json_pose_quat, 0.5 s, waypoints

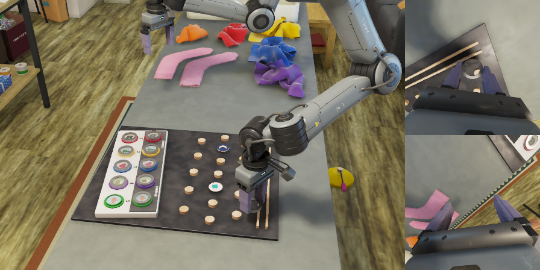R 490 -188 237, 0 0 -100, 57 82 0, 94. L 126 373 66, 0 0 -100, 60 80 0, 47. Base. Camera 120 1257 859, 13 -82 -56, -99 -15 -1
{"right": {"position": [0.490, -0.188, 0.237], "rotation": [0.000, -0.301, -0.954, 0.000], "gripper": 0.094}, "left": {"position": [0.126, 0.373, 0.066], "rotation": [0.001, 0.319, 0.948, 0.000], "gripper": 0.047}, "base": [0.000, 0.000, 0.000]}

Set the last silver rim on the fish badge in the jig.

{"right": {"position": [0.490, -0.188, 0.238]}, "left": {"position": [0.317, 0.375, 0.072], "rotation": [0.000, 0.319, 0.948, -0.001], "gripper": 0.037}}
